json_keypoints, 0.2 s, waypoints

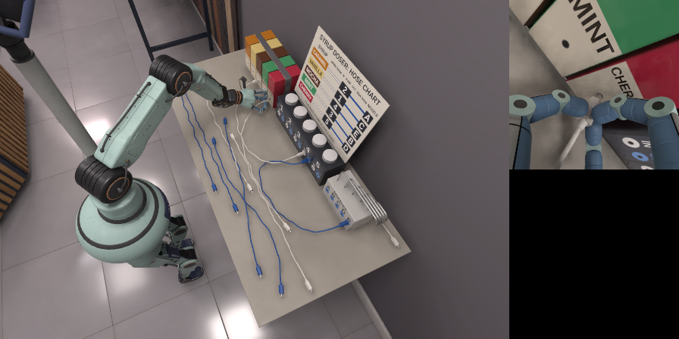R 683 300 53, 88 -1 -47, 23 -87 44, 10, tips 0 -15 132, 6 3 128, -15 8 133. Base. Camera 246 -564 1086, 20 45 -87, 91 -40 -1
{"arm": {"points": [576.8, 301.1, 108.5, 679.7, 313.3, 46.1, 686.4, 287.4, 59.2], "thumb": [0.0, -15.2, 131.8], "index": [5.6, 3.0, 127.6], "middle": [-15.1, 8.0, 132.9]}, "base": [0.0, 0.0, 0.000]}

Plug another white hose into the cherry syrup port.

{"arm": {"points": [580.3, 301.8, 109.5, 684.3, 309.7, 49.3, 688.8, 292.3, 58.1], "thumb": [0.0, -7.4, 126.9], "index": [4.3, 2.1, 126.0], "middle": [-4.4, 0.7, 126.0]}, "base": [0.1, 0.0, 0.000]}
